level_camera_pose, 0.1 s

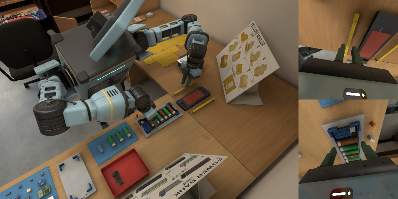R -20 748 507, 21 97 14, -57 0 82, 77. L 177 749 738, -21 97 -13, 57 1 -82, 22. Base. Camera 802, -3 77 64, 100 4 0
R495687377521597514443500582077 L544687434479597487557501418022 B500500500

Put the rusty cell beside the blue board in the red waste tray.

R495689377520597514444499583077
